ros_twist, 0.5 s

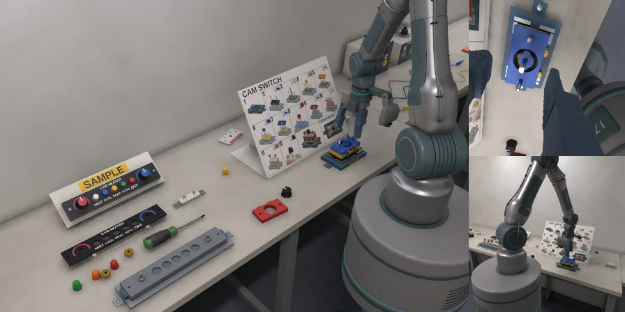R 390 -139 113, -5 -1 -100, -99 -16 5, 65. Base. Camera -496 857 956, 69 -41 -59, -51 -86 0

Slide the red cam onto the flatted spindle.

twist: {linear: {x: -0.001, y: 0.000, z: 0.038}, angular: {x: 0.00, y: 0.00, z: 0.00}}
gripper: {position: 0.065}
cmd_vel: {linear: {x: 0.000, y: 0.000}, angular: {z: 0.000}}
